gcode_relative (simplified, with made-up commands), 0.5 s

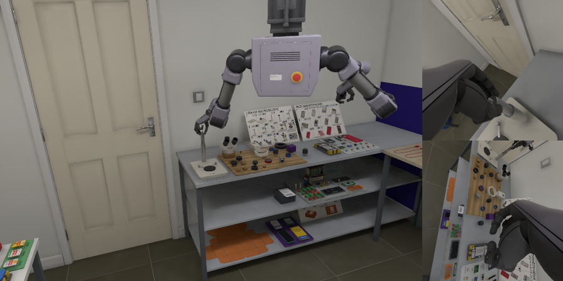R 458 -353 1213, 34 -25 -91, 11 97 -23, 4, tips 15 33 108, 22 60 109, 5 44 74, -11 40 66, -27 38 59. L 424 531 1009, 0 0 -100, 18 -98 0, 16, tips 16 -31 124, 22 -59 125, 5 -63 125, -11 -40 64, -27 -38 58. Base. Camera -1480 -14 1639, 92 23 -33, 23 -97 -5

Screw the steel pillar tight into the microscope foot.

T1 G91 G1 X0.0 Y0.0 Z0.0 A0.0 B0.0 C0.0 S4.2
T2 G91 G1 X-1.1 Y-4.0 Z0.0 A0.2 B0.1 C-53.7 S0.0
T2 M100 (thumb) -0.8 -0.2 1.3
T2 M100 (index) -0.2 1.6 0.7
T2 M100 (middle) 0.0 2.5 0.0
T2 M100 (ring) -0.1 -1.1 -4.9
T2 M100 (little) -0.1 0.0 -2.9
